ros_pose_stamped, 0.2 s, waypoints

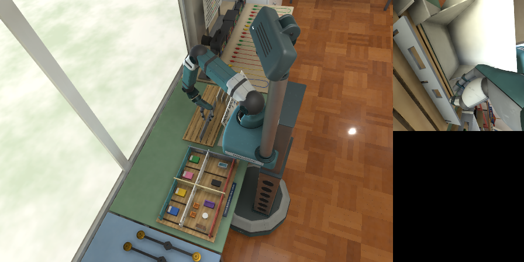R 372 -117 877, -11 45 -88, -99 -14 5, 14, tips 15 32 125, 21 61 126, 4 61 125. Base. Camera -136 758 2203, 33 -47 -82, -90 -41 -12
pose: {position: {x: 0.3724, y: -0.1172, z: 0.8767}, orientation: {x: -0.730, y: 0.640, z: 0.197, w: 0.139}}
gripper: {position: 0.0142}
thumb: {thumb_x: 0.0152, thumb_y: 0.0320, thumb_z: 0.1248}
index: {index_x: 0.0211, index_y: 0.0615, index_z: 0.1258}
middle: {middle_x: 0.0044, middle_y: 0.0609, middle_z: 0.1255}
base: {forward: 0.0000, left: 0.0000, turn_left: 0.000}

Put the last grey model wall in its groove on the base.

pose: {position: {x: 0.3790, y: -0.1386, z: 0.8741}, orientation: {x: -0.711, y: 0.664, z: 0.183, w: 0.141}}
gripper: {position: 0.0143}
thumb: {thumb_x: 0.0154, thumb_y: 0.0314, thumb_z: 0.1243}
middle: {middle_x: 0.0044, middle_y: 0.0610, middle_z: 0.1255}
